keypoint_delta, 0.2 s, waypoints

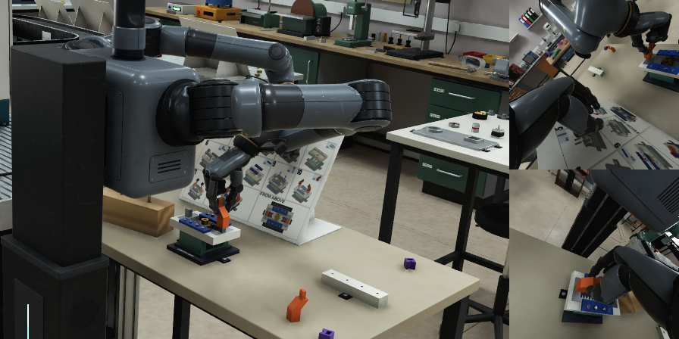R -26 609 1670, 0 100 -2, -88 -1 -47, 4, tips 17 33 123, 25 62 124, 6 45 63, -14 42 56. L 121 526 1897, 0 100 0, -44 0 90, 19, tips 17 -29 123, 25 -64 125, 6 -64 125, -13 -41 67. Base. Camera 734, 2 29 96, 100 -8 0

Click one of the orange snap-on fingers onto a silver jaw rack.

R500508500496500497504500501t506523491i498476489m500500500r500499500 L500500500498500504502500496t500500500i500499500m500500500r500500500 B500500500
